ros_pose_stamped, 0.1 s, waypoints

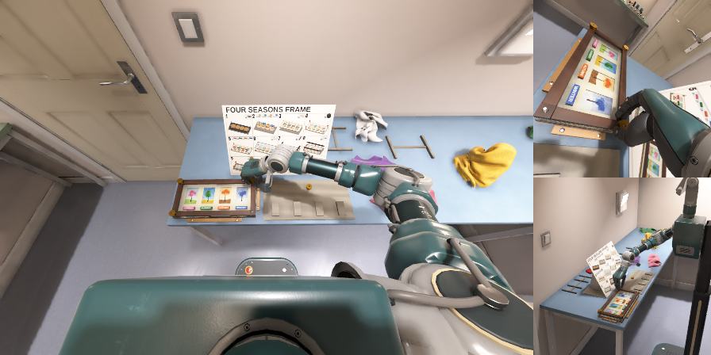R 445 57 834, 0 0 -100, 29 96 0, 17, tips 15 32 125, 24 62 125, 8 64 126, -10 40 64, -22 39 57. Base. Head 0 62. Camera 112 -3 1496, 47 0 -88, 0 -100 0
pose: {position: {x: 0.4454, y: 0.0572, z: 0.8344}, orientation: {x: -0.148, y: -0.989, z: -0.002, w: 0.002}}
gripper: {position: 0.0166}
thumb: {thumb_x: 0.0151, thumb_y: 0.0318, thumb_z: 0.1245}
index: {index_x: 0.0238, index_y: 0.0624, index_z: 0.1254}
middle: {middle_x: 0.0081, middle_y: 0.0644, middle_z: 0.1263}
ring: {ring_x: -0.0099, ring_y: 0.0402, ring_z: 0.0638}
little: {little_x: -0.0220, little_y: 0.0394, little_z: 0.0573}
base: {forward: 0.0000, left: 0.0000, turn_left: 0.000}
head: {pan: 0.001, tilt: 1.081}

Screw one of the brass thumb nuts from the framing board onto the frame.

pose: {position: {x: 0.4550, y: 0.0540, z: 0.8320}, orientation: {x: -0.145, y: -0.989, z: -0.001, w: -0.004}}
gripper: {position: 0.0159}
thumb: {thumb_x: 0.0151, thumb_y: 0.0314, thumb_z: 0.1248}
index: {index_x: 0.0233, index_y: 0.0625, index_z: 0.1253}
middle: {middle_x: 0.0054, middle_y: 0.0626, middle_z: 0.1260}
ring: {ring_x: -0.0099, ring_y: 0.0401, ring_z: 0.0652}
little: {little_x: -0.0214, little_y: 0.0395, little_z: 0.0590}
base: {forward: 0.0011, left: 0.0000, turn_left: -0.001}
head: {pan: -0.006, tilt: 1.079}
